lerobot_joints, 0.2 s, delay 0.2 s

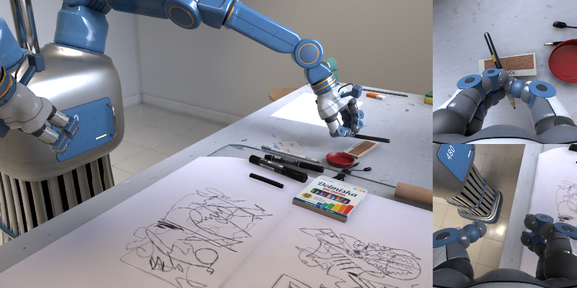R joints 7 40 -25 98 29 66 -53, 420 -251 917, -17 60 -78, 98 18 -7, 50, tips 0 -37 108, 15 35 110, -16 35 110. L joints 1 87 -60 36 55 32 43, 749 352 805, 53 16 -83, -15 -95 -28, 0, tips 0 10 109, 15 -4 110, -15 -9 112. Torso joints 177. Camera 1008 -589 1169, -53 75 -40, 82 58 0
{"right_j1.pos": 7.0, "right_j2.pos": 40.0, "right_j3.pos": -25.5, "right_j4.pos": 98.1, "right_j5.pos": 28.9, "right_j6.pos": 66.3, "right_j7.pos": -53.4, "right_grip.pos": 43, "right_thumb_x.pos": 0.0, "right_thumb_y.pos": -37.1, "right_thumb_z.pos": 108.4, "right_index_x.pos": 15.3, "right_index_y.pos": 35.1, "right_index_z.pos": 109.8, "right_middle_x.pos": -15.6, "right_middle_y.pos": 35.3, "right_middle_z.pos": 109.6, "left_j1.pos": 1.4, "left_j2.pos": 87.4, "left_j3.pos": -59.5, "left_j4.pos": 35.8, "left_j5.pos": 54.6, "left_j6.pos": 31.9, "left_j7.pos": 42.9, "left_grip.pos": 0, "left_thumb_x.pos": 0.0, "left_thumb_y.pos": 10.4, "left_thumb_z.pos": 108.9, "left_index_x.pos": 15.3, "left_index_y.pos": -4.1, "left_index_z.pos": 109.6, "left_middle_x.pos": -14.9, "left_middle_y.pos": -9.5, "left_middle_z.pos": 112.4, "t1.pos": 176.7}

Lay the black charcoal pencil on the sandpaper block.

{"right_j1.pos": 7.1, "right_j2.pos": 40.0, "right_j3.pos": -25.5, "right_j4.pos": 98.1, "right_j5.pos": 28.8, "right_j6.pos": 66.3, "right_j7.pos": -53.4, "right_grip.pos": 44, "right_thumb_x.pos": 0.0, "right_thumb_y.pos": -37.2, "right_thumb_z.pos": 108.3, "right_index_x.pos": 15.3, "right_index_y.pos": 35.3, "right_index_z.pos": 109.8, "right_middle_x.pos": -15.6, "right_middle_y.pos": 34.6, "right_middle_z.pos": 109.8, "left_j1.pos": 4.7, "left_j2.pos": 91.2, "left_j3.pos": -61.3, "left_j4.pos": 28.3, "left_j5.pos": 53.3, "left_j6.pos": 33.0, "left_j7.pos": 47.4, "left_grip.pos": 0, "left_thumb_x.pos": 0.0, "left_thumb_y.pos": 5.6, "left_thumb_z.pos": 105.2, "left_index_x.pos": 15.2, "left_index_y.pos": -3.0, "left_index_z.pos": 108.8, "left_middle_x.pos": -12.5, "left_middle_y.pos": -2.1, "left_middle_z.pos": 106.7, "t1.pos": 176.8}
